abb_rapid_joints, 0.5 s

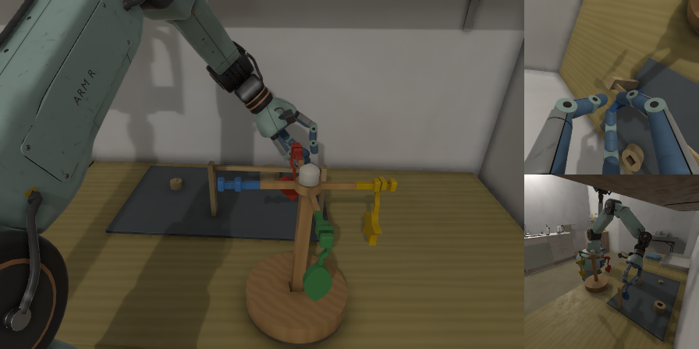R joints 31 43 80 -49 53 -71, 441 -462 174, -21 -63 -74, 23 71 -67, 18, tips 0 -15 145, 16 7 146, -16 8 146. Torso joints 286. Base. Camera -265 -177 550, 84 -21 -50, -25 -97 0
MoveAbsJ [30.7,42.7,80.2,-49.4,53.0,-70.5], vmax, fine, tool0;
g_MoveTo 17.7;
Set_thumb [0.0,-15.5,145.2];
Set_index [15.8,7.2,145.9];
Set_middle [-15.9,7.6,146.1];
Set_torso [286.1];
Set_base [0.0,0.0,0.0];

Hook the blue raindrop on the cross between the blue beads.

MoveAbsJ [28.4,46.1,63.7,-43.4,63.8,-79.7], vmax, fine, tool0;
g_MoveTo 2.8;
Set_thumb [0.0,-15.9,144.8];
Set_index [11.7,6.4,144.3];
Set_middle [-11.8,6.7,144.7];
